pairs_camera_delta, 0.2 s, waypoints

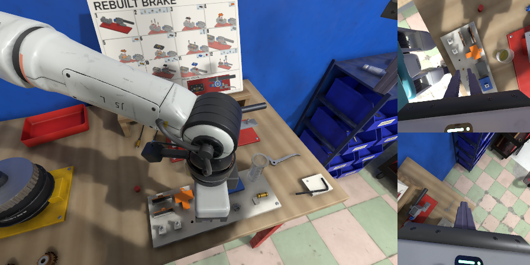R 347 -90 346, 18 51 84, 70 53 -48, 0. L 17 166 408, 0 67 74, -3 -74 67, 22. Base. Head 0 48. Camera 482, 0 -67 -74

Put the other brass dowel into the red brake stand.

R: position x=+0 y=+0 z=+0 | L: position x=+1 y=+7 z=+4 rotation rx=+0.1 ry=+0.2 rz=+0.2 | base forward=+0 left=+0 turn_left=+0.0 | head pan=-0.1 tilt=+0.0
